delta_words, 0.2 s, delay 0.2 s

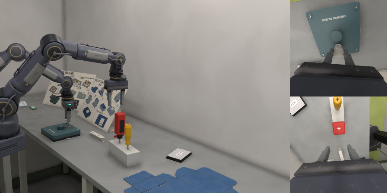R -133 391 1434, 0 100 0, -84 -1 -54, 58. L -440 566 1675, -1 100 0, -47 -1 89, 34. Base. Camera 651, 1 24 97, 100 -4 0

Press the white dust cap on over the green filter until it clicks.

R right 0 L left 1 down 8 tipaway 0 close 10 B500500500
